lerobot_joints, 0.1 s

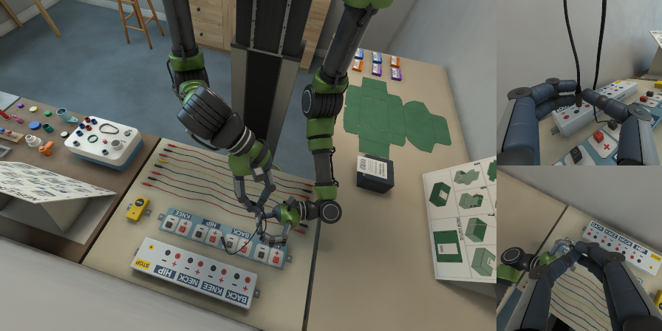R joints -33 6 120 41 -92 90, 464 115 323, 47 33 -82, 57 -82 0, 0, tips 0 -6 146, 12 2 147, -12 2 147. L joints 23 -7 69 85 -94 -47, 482 147 152, 81 -56 17, -50 -82 -27, 6, tips 0 12 130, 12 -11 131, -12 -11 131. Torso joints 760. Base. Camera 664 124 810, -52 -10 -85, -28 96 6
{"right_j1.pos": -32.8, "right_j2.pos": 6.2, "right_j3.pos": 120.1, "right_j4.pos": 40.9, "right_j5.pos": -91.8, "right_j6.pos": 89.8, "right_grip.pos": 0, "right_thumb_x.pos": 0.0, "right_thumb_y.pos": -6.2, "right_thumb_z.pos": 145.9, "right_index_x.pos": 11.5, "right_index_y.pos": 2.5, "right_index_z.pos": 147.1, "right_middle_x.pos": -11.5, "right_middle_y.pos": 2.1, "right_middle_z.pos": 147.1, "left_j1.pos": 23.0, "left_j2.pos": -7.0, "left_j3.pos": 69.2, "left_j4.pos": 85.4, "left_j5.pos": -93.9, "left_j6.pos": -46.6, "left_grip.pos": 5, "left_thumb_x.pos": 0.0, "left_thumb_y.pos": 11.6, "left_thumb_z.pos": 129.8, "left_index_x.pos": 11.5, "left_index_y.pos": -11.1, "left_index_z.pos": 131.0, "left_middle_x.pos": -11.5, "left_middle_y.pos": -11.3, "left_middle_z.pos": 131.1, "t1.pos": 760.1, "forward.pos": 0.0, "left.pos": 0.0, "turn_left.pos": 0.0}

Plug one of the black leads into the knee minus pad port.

{"right_j1.pos": -32.8, "right_j2.pos": 6.2, "right_j3.pos": 120.1, "right_j4.pos": 41.0, "right_j5.pos": -91.8, "right_j6.pos": 89.8, "right_grip.pos": 0, "right_thumb_x.pos": 0.0, "right_thumb_y.pos": 8.3, "right_thumb_z.pos": 138.9, "right_index_x.pos": 11.5, "right_index_y.pos": -8.5, "right_index_z.pos": 141.9, "right_middle_x.pos": -11.5, "right_middle_y.pos": -9.4, "right_middle_z.pos": 141.6, "left_j1.pos": 23.0, "left_j2.pos": -7.0, "left_j3.pos": 69.2, "left_j4.pos": 85.4, "left_j5.pos": -93.9, "left_j6.pos": -46.6, "left_grip.pos": 0, "left_thumb_x.pos": 0.0, "left_thumb_y.pos": 8.9, "left_thumb_z.pos": 127.8, "left_index_x.pos": 11.5, "left_index_y.pos": -8.9, "left_index_z.pos": 130.1, "left_middle_x.pos": -11.5, "left_middle_y.pos": -8.9, "left_middle_z.pos": 130.2, "t1.pos": 760.1, "forward.pos": -0.1, "left.pos": 0.0, "turn_left.pos": 0.0}
